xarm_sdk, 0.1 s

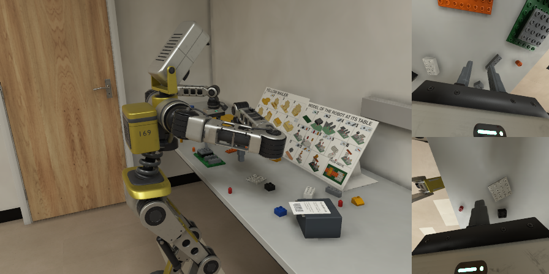R 310 -130 112, 0 0 -100, 99 11 0, 0. L 392 338 102, 1 1 -100, -99 -12 -1, 35. Base. Camera -290 -1291 644, 34 89 -32, 93 -37 -4
right.set_servo_cartesian([310.2, -130.4, 111.5, -179.8, -0.1, 96.6])
right.set_gripper_position(0)
left.set_servo_cartesian([391.7, 337.7, 101.7, -179.6, 0.4, -82.9])
left.set_gripper_position(273)
base.move(0.0, 0.0, 0.0)

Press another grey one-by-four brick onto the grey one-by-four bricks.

right.set_servo_cartesian([310.3, -129.9, 111.3, -179.8, -0.1, 96.6])
left.set_servo_cartesian([367.4, 341.7, 94.7, -179.6, 0.4, -91.9])
base.move(0.2, 0.0, 0.0)
